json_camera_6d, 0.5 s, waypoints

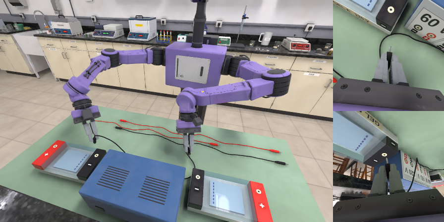R -297 108 609, 28 96 6, 78 -27 56, 11. L 93 158 634, 4 99 13, -100 5 -7, 11. Base. Camera 583, 1 -80 -59
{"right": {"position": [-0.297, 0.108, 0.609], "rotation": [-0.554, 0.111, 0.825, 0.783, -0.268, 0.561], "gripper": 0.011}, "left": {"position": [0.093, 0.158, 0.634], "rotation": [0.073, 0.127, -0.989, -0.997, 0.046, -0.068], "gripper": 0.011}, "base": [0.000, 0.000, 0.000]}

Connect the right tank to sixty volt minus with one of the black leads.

{"right": {"position": [-0.296, 0.136, 0.599], "rotation": [-0.281, 0.365, 0.888, 0.878, -0.275, 0.391], "gripper": 0.000}, "left": {"position": [0.051, 0.204, 0.610], "rotation": [-0.197, 0.104, -0.975, -0.973, -0.146, 0.181], "gripper": 0.000}, "base": [0.000, 0.000, 0.000]}
